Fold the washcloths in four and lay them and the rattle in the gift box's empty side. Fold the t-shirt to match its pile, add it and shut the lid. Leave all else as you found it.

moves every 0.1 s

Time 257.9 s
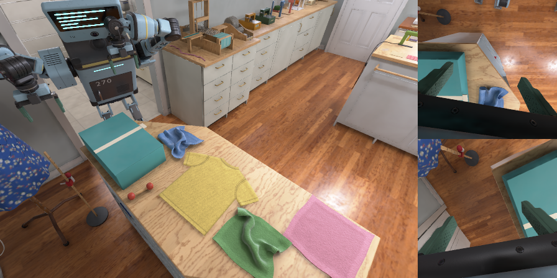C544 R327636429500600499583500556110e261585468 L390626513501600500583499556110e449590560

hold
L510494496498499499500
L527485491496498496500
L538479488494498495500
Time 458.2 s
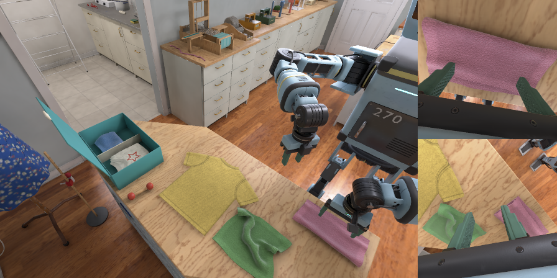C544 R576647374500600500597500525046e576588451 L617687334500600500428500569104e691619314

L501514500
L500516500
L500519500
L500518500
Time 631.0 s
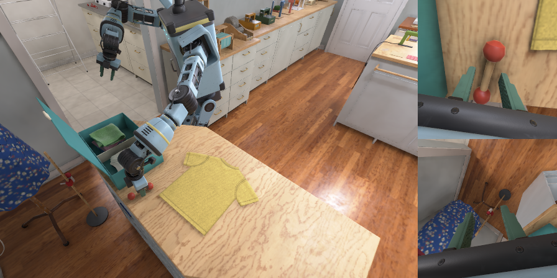C544 R352644530458591501591542497045e368578604 L424698375492600505559509420040e474617429

L500501500
hold
hold
L500500500500500500497
hold
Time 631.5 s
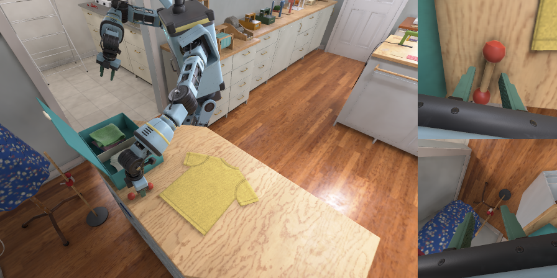C544 R352644530458591501591542497045e368578604 L424698375492600505559508420040e474617429

L500500500500500500497
hold
L500500500500500500497
hold
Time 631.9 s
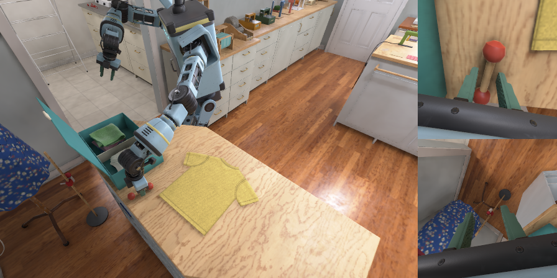C544 R352644530458591501591542497045e368578604 L424698375492600505559508420031e474617429

L500500500500500500497
hold
L500500500500500500497
hold
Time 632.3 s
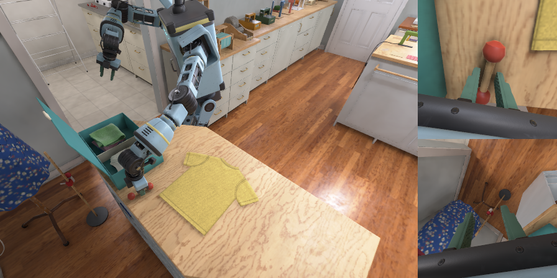C544 R352644530458591501591542497045e368578604 L424698375492600505559508420025e474617429

L500500500500500500497
hold
L500500500500500500497
hold
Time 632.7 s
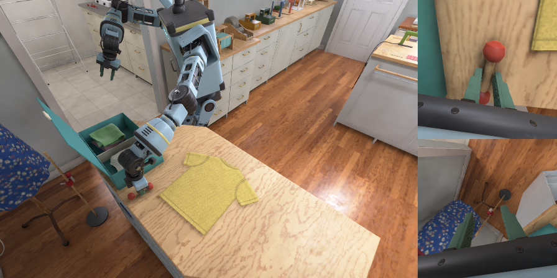C544 R352644530458591501591542497045e368578604 L424698375492600505559508420019e474617429

L500500500500500500497
hold
L500500500500500500497
hold
